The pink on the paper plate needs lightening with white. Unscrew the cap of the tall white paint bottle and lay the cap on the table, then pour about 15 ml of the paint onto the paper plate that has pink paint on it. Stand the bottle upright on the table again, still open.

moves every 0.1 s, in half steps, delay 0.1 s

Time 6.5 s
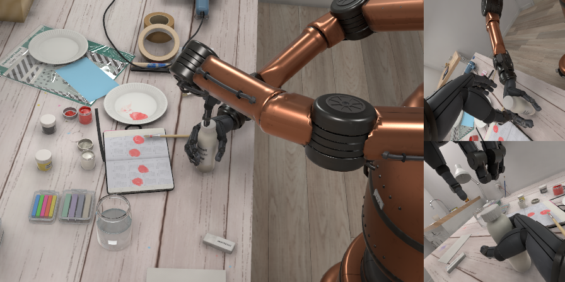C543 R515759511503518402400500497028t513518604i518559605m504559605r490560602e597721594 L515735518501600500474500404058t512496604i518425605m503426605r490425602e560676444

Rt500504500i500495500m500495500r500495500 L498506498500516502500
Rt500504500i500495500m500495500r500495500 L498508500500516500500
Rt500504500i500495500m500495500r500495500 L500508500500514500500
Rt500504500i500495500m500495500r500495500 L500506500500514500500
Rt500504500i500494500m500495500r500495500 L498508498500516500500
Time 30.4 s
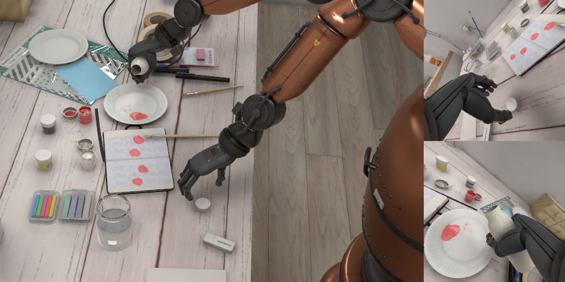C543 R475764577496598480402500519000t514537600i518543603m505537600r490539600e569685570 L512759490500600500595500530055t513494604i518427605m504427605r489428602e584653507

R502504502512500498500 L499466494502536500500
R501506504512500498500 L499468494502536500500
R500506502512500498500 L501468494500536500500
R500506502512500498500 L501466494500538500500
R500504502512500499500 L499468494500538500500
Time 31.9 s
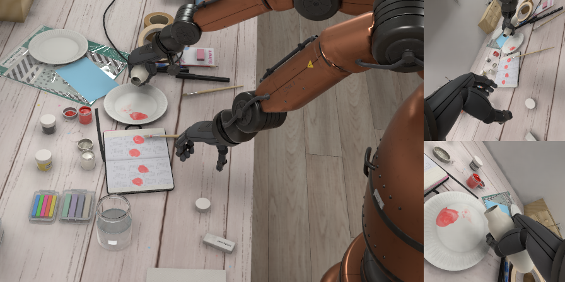C543 R476768580501600508402500519000t514537600i518543603m505536601r490540600e566685558 L512737486500600499584500446055t513494604i518427605m504427605r489427602e575632450

hold
L502500500
hold
hold
hold
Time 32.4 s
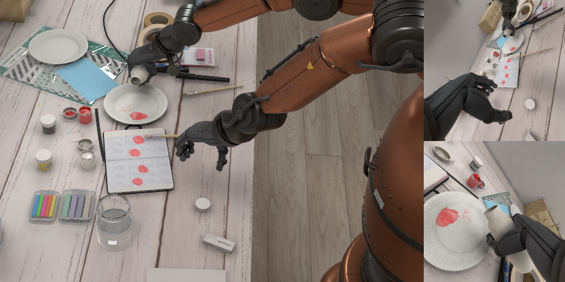C543 R476768580501600508402500519000t514537600i518543603m505536601r490540600e566685558 L512737486500600500584500446055t513494604i518427605m504427605r489427602e575632450

hold
hold
hold
hold
hold
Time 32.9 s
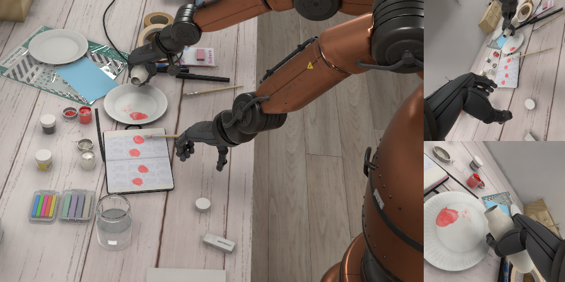C543 R476768580501600508402500519000t514537600i518543603m505536601r490540600e566685558 L512737486500600500584500446055t513494604i518427605m504427605r489427602e575632450

hold
hold
hold
hold
hold
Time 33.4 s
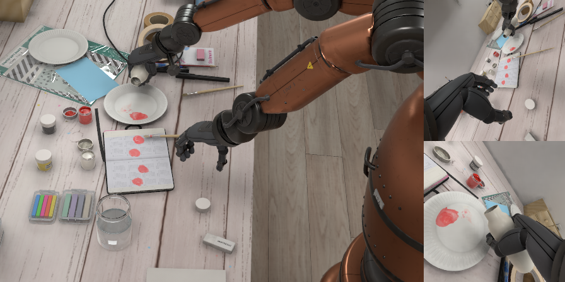C543 R476768580501600508402500519000t514537600i518543603m505536601r490540600e566685558 L512737486500600500584500446055t513494604i518427605m504427605r489427602e575632450

hold
hold
hold
hold
hold
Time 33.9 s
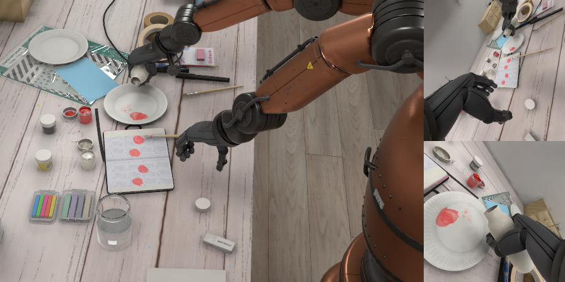C543 R476768580501600508402500519000t514537600i518543603m505536601r490540600e566685558 L512737486500600500584500446055t513494604i518427605m504427605r489427602e575632450

R502502500504500499500
R502502502510500497500
hold
hold
hold
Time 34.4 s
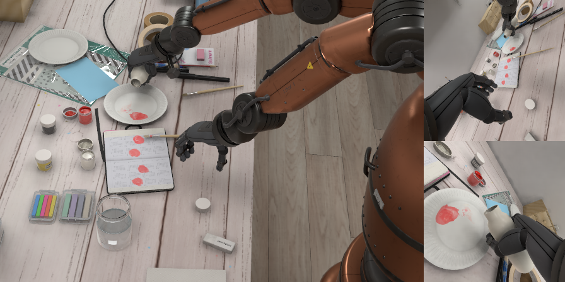C543 R476768580502599513402500519000t514537600i518543603m505536601r490540600e565686556 L512737486500600500584500446055t513494604i518427605m504427605r489427602e575632450

hold
hold
hold
hold
hold
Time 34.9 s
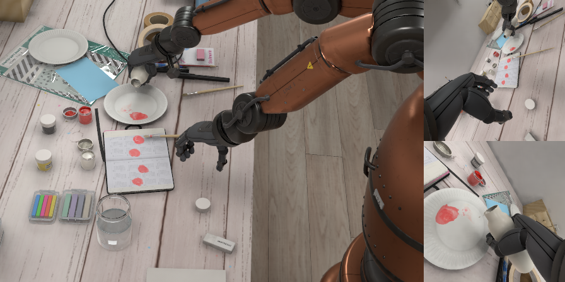C543 R476768580503599513402500519000t514537600i518543603m505536601r490540600e565686556 L512737486500600500584500446055t513494604i518427605m504427605r489427602e575632450

hold
hold
hold
hold
hold
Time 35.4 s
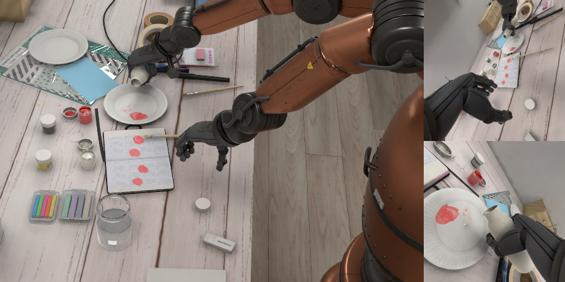C543 R476768580503599513402500519000t514537600i518543603m505536601r490540600e565686556 L512737486500600500584500446055t513494604i518427605m504427605r489427602e575632450

hold
hold
R500500500506500499500
R500502500510500497500
R500502498508500499500
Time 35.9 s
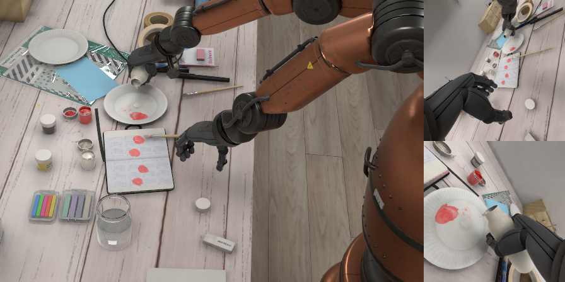C543 R476768580503599514402500519000t514537600i518543603m505536601r489540600e565686555 L512737486500600500584500446055t513494604i518427605m504427605r489427602e575632450

R500498500
hold
hold
hold
hold
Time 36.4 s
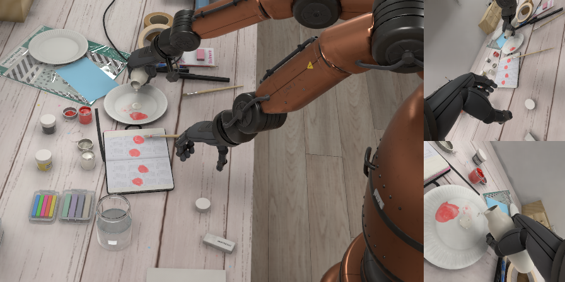C543 R476769580503598518402500519000t514537600i518543603m505536601r489540600e565687554 L512737486500600500584500446055t513494604i518427605m504427605r489427602e575632450

hold
hold
hold
hold
hold
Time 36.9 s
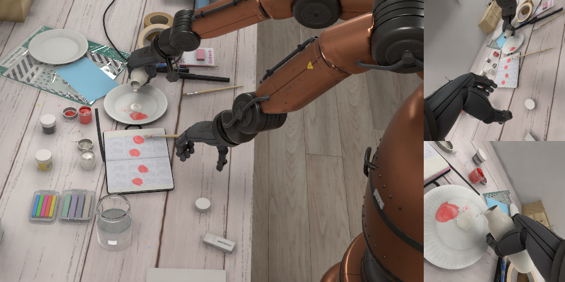C543 R476769580503598518402500519000t514537600i518543603m505536601r490540600e565687554 L512737486500600500584500446055t513494604i518427605m504427605r489427602e575632450

hold
hold
hold
hold
hold
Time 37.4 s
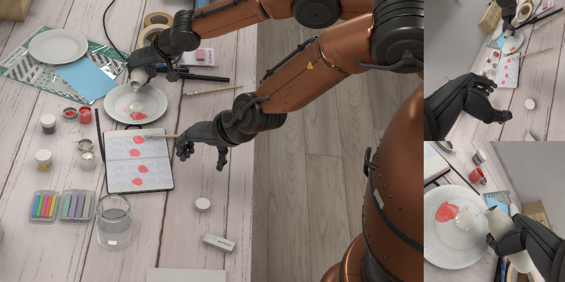C543 R476769580503598518402500519000t514537600i518543603m505536601r490540600e565687554 L512737486500600500584500446055t513494604i518427605m504427605r489427602e575632450

hold
hold
hold
hold
hold
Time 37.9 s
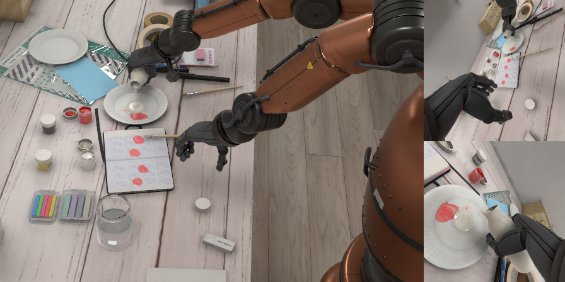C543 R476769580503598518402500519000t514537600i518543603m505536601r490540600e565687554 L512737486500600500584500446055t513494604i518427605m504427605r489427602e575632450

hold
hold
hold
hold
hold
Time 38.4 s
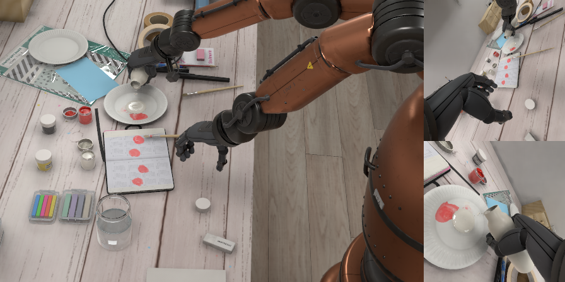C543 R476769580503598518402500519000t514537600i518543603m505536601r490540600e565687554 L512737486500600500584500446055t513494604i518427605m504427605r489427602e575632450

hold
hold
hold
hold
R502498500504500499500
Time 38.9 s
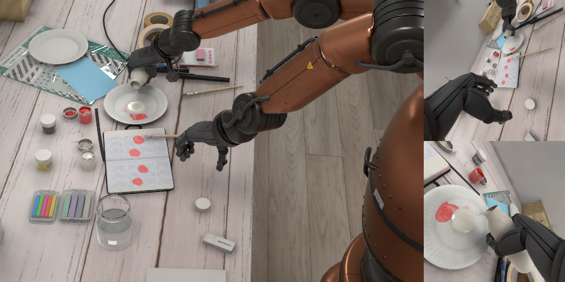C543 R476769580503598518402500519000t514537600i518543603m505536601r490540600e565687554 L512737486500600500584500446055t513494604i518427605m504427605r489427602e575632450

R502498500508500499500
hold
hold
hold
R500498500
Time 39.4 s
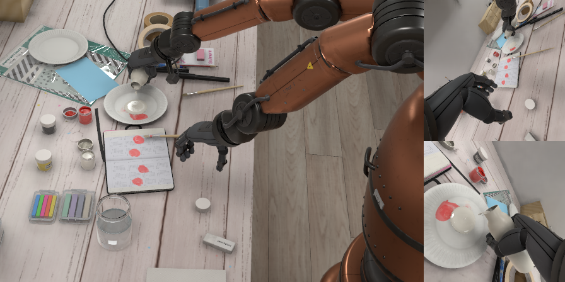C543 R476769581504598521402500519000t514537600i518543603m505536601r489540600e565687552 L512737486500600500584500446055t513494604i518427605m504427605r489427602e575632450

hold
hold
hold
hold
hold
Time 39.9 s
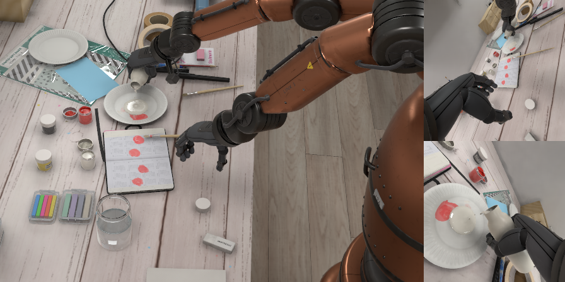C543 R476769581504598521402500519000t514537600i518543603m505536601r489540600e565687552 L512737486500600500584500446055t513494604i518427605m504427605r489427602e575632450

hold
hold
hold
hold
hold
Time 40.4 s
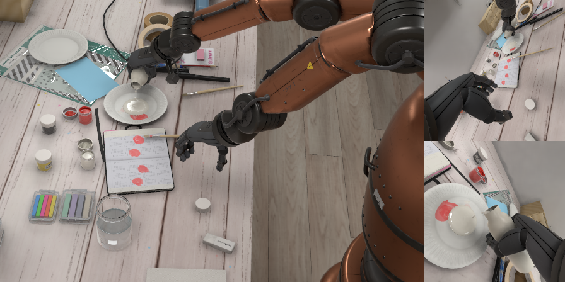C543 R476769581504598521402500519000t514537600i518543603m505536601r489540600e565687552 L512737486500600500584500446055t513494604i518427605m504427605r489427602e575632450

hold
hold
hold
hold
hold
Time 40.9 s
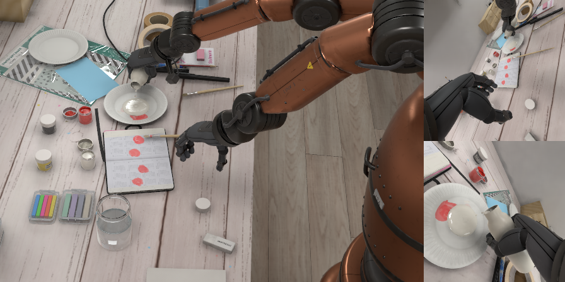C543 R476769581504598521402500519000t514537600i518543603m505536601r489540600e565687552 L512737486500600500584500446055t513494604i518427605m504427605r489427602e575632450

hold
hold
hold
hold
hold
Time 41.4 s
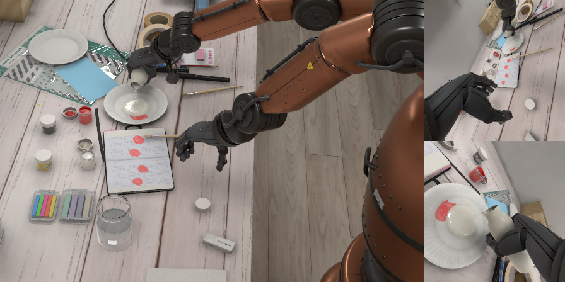C543 R476769581504598521402500519000t514537600i518543603m505536601r489540600e565687552 L512737486500600500584500446055t513494604i518427605m504427605r489427602e575632450

hold
hold
hold
R502496498492500501500
R500492498484500502500
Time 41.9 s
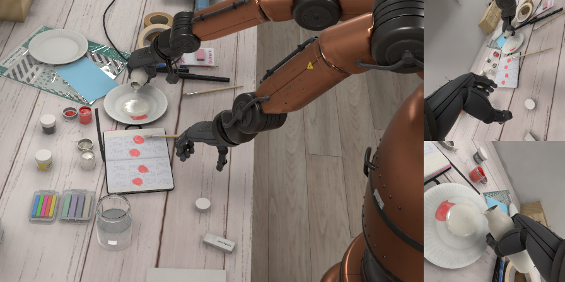C543 R476769581504598521402500519000t514537600i518543603m505536601r489540600e565687552 L512737486500600500584500446055t513494604i518427605m504427605r489427602e575632450

R498488498475500505500
R500488496469500506500
R500484496465500508500
R499484496463500507500
R499482492463500507500
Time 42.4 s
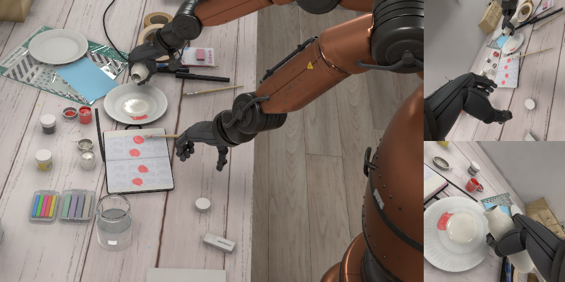C543 R476766578499600497402500519000t514537600i518543603m505536601r489540600e567683563 L512737486500600500584500446055t513494604i518427605m504427605r489427602e575632450

R499480490463500507500
R499478488463500507500
R501480488463500507500
R506482481463498507500
R514482469465498506500
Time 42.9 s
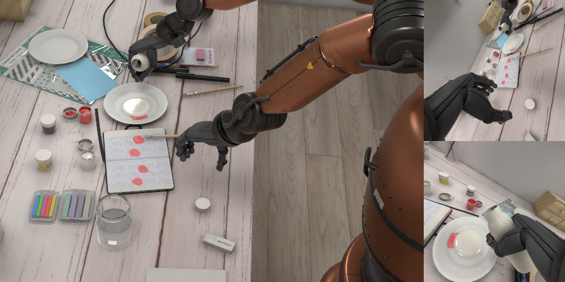C543 R475761574493592462402500519000t514537600i518543603m505536601r489540600e571687576 L512737486500600500584500446055t513494604i518427605m504427605r489427602e575632450

R531484447465494506500
R547488429463492504500
R554488422463492504500
R554488420463490504500
R554490420464490502500
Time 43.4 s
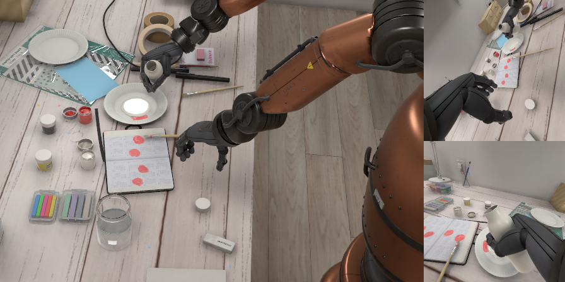C543 R484756558492574433401501514000t514537600i518543603m505536601r489540600e579685589 L512737486500600500584500446055t513494604i518427605m504427605r489427602e575632450

R554492418464492502500
R554490418463492504500
R554490418463490504500
R554492420465490504500
R554494420463490504500
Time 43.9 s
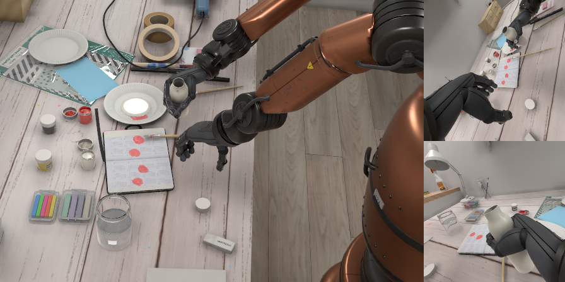C543 R501752532497544410400502504000t514537600i518543603m505536601r489540600e591699599 L512737486500600500584500446055t513494604i518427605m504427605r489427602e575632450

R550500424463490504500
R545510427468492502500
R537528442480496502500
R527540459492498501500
R517538474
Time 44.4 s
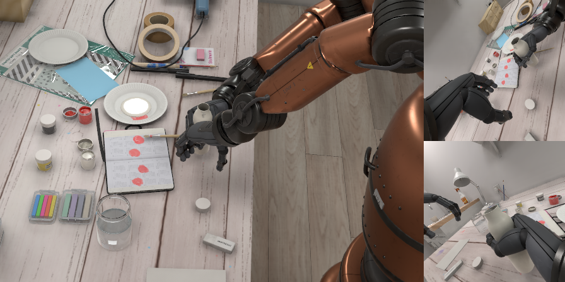C543 R513755513502518402400499497000t514537600i518543603m505536601r489540600e597719595 L512737486500600500584500446055t513494604i518427605m504427605r489427602e575632450

R510528487
R504514497
R502504500
hold
hold
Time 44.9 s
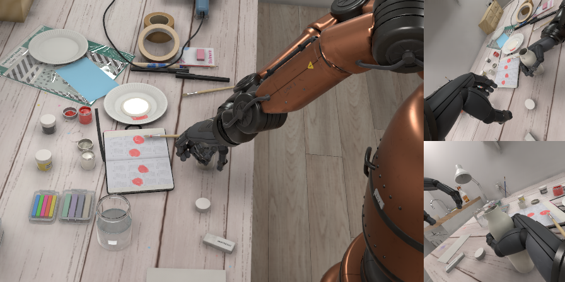C543 R515759511503518402400499497000t514537600i518543603m505536601r489540600e597721593 L512737486500600500584500446055t513494604i518427605m504427605r489427602e575632450

hold
hold
hold
hold
Rt502515493i499490495
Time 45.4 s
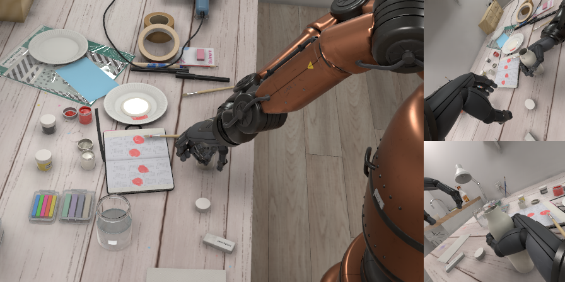C543 R515759511503519402400499497000t514537600i518543603m505536601r489540600e597721594 L512737486500600500584500446055t513494604i518427605m504427605r489427602e575632450

Rt499500500i500499500m500499500r500501500
Rt500498500i500502500m500502500r500502500
Rt500497500i500504500m501505500r500504500
Rt499489502i500512501m502518503r499517502
Rt498471503i500525501m502528504r499526502
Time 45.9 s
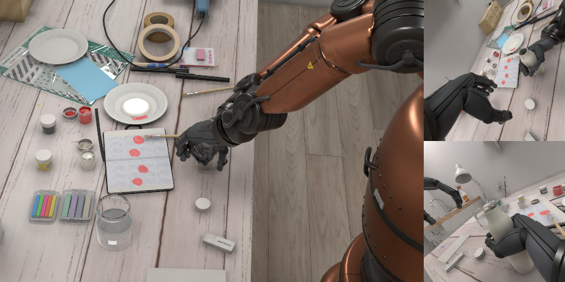C543 R515760511503519402400499497000t515533600i518546604m505537600r489542600e597721594 L512737486500600500584500446055t513494604i518427605m504427605r489427602e575632450

Rt498459502i501536500m501532505r500532502
Rt499471501i500525500m499526502r501522501
Rt499489500i499512500m499516501r501515500
Rm497510499
Ri499499500
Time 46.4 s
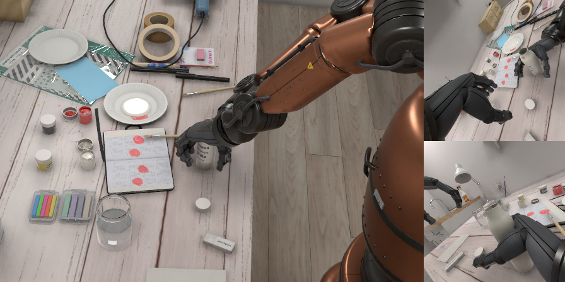C543 R515760511503518402400499497070t513496604i519582605m506575606r489577603e597721593 L512737486500600500584500446055t513494604i518427605m504427605r489427602e575632450

Rm498503500
hold
hold
hold
hold
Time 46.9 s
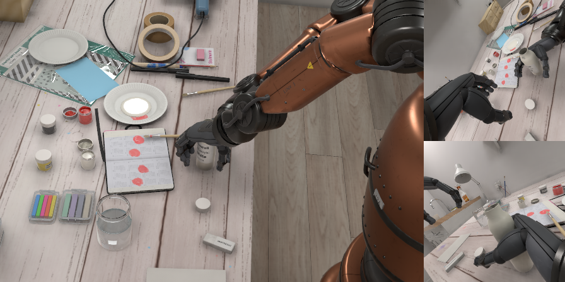C543 R515760511503518402400499497070t512498604i518581605m504581605r489581602e597721593 L512737486500600500584500446055t513494604i518427605m504427605r489427602e575632450

hold
hold
R500500502
R500500504
R501500506
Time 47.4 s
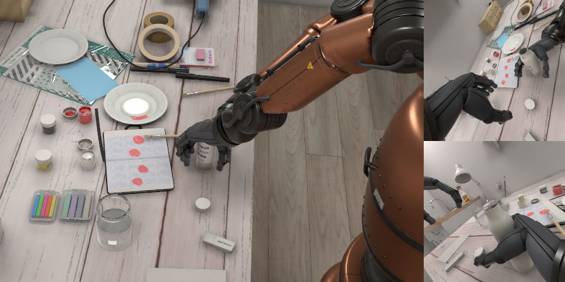C543 R515760511503518402400499497070t512498604i518581605m504581605r489581602e597721593 L512737486500600500584500446055t513494604i518427605m504427605r489427602e575632450

R501498506
R499498506
R499500506
R501500512
R499498522
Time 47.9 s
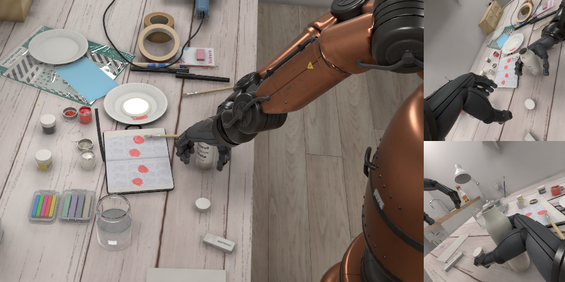C543 R515760513503518402400499497070t512498604i518581605m504581605r489581602e597721594 L512737486500600500584500446055t513494604i518427605m504427605r489427602e575632450

R500494532
R501494544
R499488558
R498480568
R499470574
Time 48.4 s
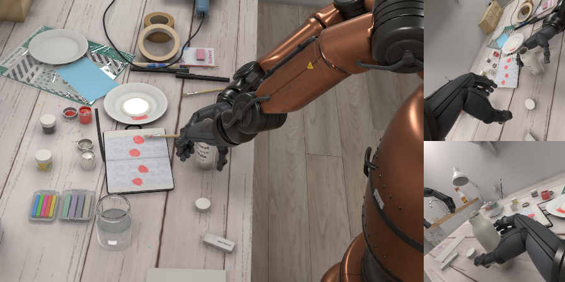C543 R514759523503518402400499497070t512498604i518581605m504581605r489581602e599717598 L512737486500600500584500446055t513494604i518427605m504427605r489427602e575632450

R499460570
R499458560
R498462546
R499472528
R501486510
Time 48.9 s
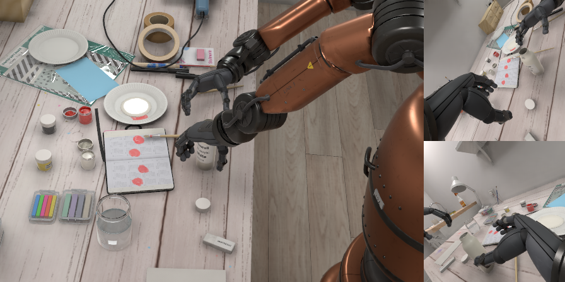C543 R514749541503519402400499497070t512498604i518581605m503581605r489581602e602706605 L512737486500600500584500446055t513494604i518427605m504427605r489427602e575632450

hold
R500500500
hold
hold
hold
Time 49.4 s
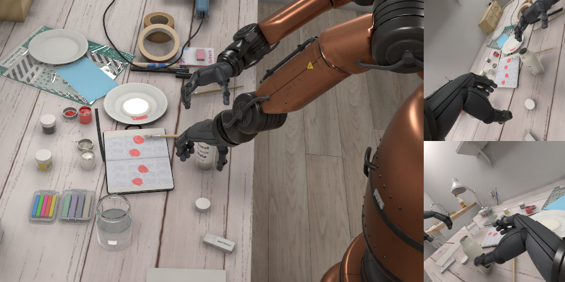C543 R514747542503518402400499497070t512498604i518581605m503581605r489581602e602705606 L512737486500600500584500446055t513494604i518427605m504427605r489427602e575632450

hold
hold
hold
hold
hold
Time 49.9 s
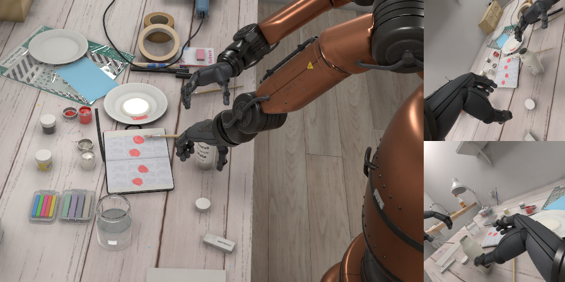C543 R514747542503518402400499497070t512498604i518581605m503581605r489581602e602705606 L512737486500600500584500446055t513494604i518427605m504427605r489427602e575632450

hold
hold
hold
hold
hold
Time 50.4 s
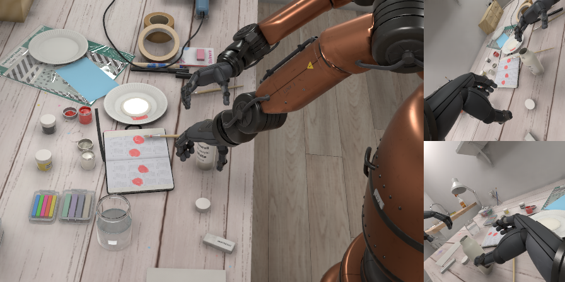C543 R514748542503518402400499497070t512498604i518581605m503581605r489581602e602705606 L512737486500600500584500446055t513494604i518427605m504427605r489427602e575632450

done
